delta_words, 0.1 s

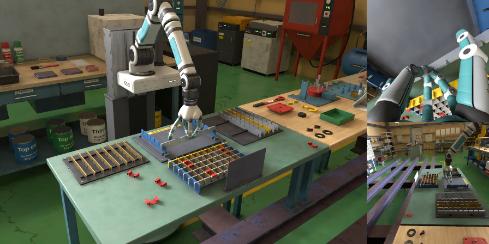R 49 646 1284, 2 100 -3, 59 -4 -81, 2, tips 0 -8 146, 89 -29 145, 6 7 147, -6 7 148, -89 -29 145. Base. Camera 703, 1 41 91, 100 -3 0

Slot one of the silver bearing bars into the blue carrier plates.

R down 4 away 1 close 2t500509495i500500500m492490493r507491493l500500500
